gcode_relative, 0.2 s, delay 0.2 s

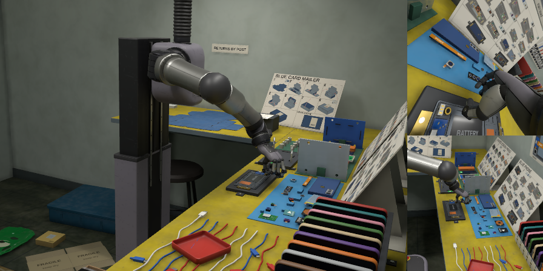R 443 -58 28, 0 1 -100, 91 -41 0, 16, tips 14 19 90, 14 60 91, 5 37 62, -8 34 56. Base. Camera 831 -1435 515, -42 88 -24, 90 44 4

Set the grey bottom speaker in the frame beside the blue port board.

G91 G1 X18.5 Y-20.5 Z-3.2 A0.0 B0.0 C-14.2 S16.2
